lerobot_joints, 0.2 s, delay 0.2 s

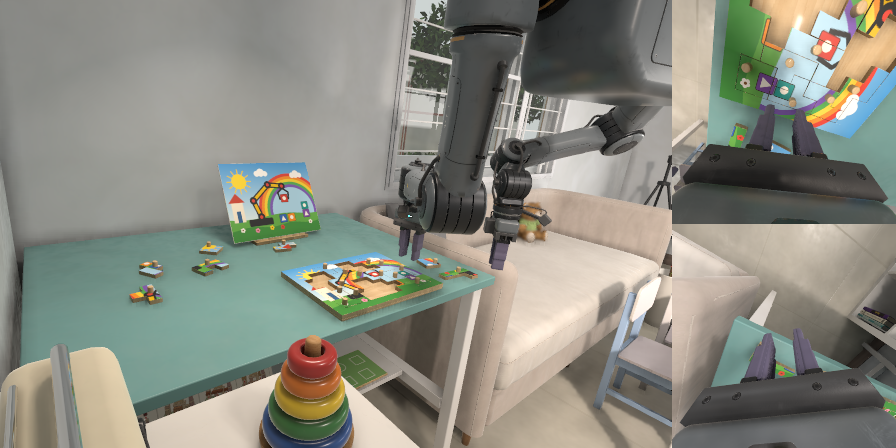R joints 47 35 -91 108 -73 -40 103, 291 -136 72, 0 0 -100, -81 59 0, 28. L joints 3 -3 -23 90 -20 -94 -23, 407 56 66, 0 0 -100, 91 42 0, 28. Torso joints 518. Base. Camera -397 634 408, 88 -39 -27, -38 -92 8
{"right_j1.pos": 47.5, "right_j2.pos": 35.4, "right_j3.pos": -91.2, "right_j4.pos": 108.1, "right_j5.pos": -73.4, "right_j6.pos": -40.5, "right_j7.pos": 103.0, "right_grip.pos": 29, "left_j1.pos": 3.1, "left_j2.pos": -2.6, "left_j3.pos": -22.6, "left_j4.pos": 89.6, "left_j5.pos": -19.7, "left_j6.pos": -93.6, "left_j7.pos": -22.8, "left_grip.pos": 29, "t1.pos": 517.8, "forward.pos": 0.0, "left.pos": 0.0, "turn_left.pos": 0.0}

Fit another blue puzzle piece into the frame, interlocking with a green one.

{"right_j1.pos": 47.5, "right_j2.pos": 35.2, "right_j3.pos": -91.2, "right_j4.pos": 108.0, "right_j5.pos": -73.4, "right_j6.pos": -40.5, "right_j7.pos": 103.1, "right_grip.pos": 29, "left_j1.pos": 3.0, "left_j2.pos": -2.5, "left_j3.pos": -22.5, "left_j4.pos": 89.7, "left_j5.pos": -19.7, "left_j6.pos": -93.5, "left_j7.pos": -22.9, "left_grip.pos": 29, "t1.pos": 517.8, "forward.pos": -25.5, "left.pos": 50.6, "turn_left.pos": -11.0}
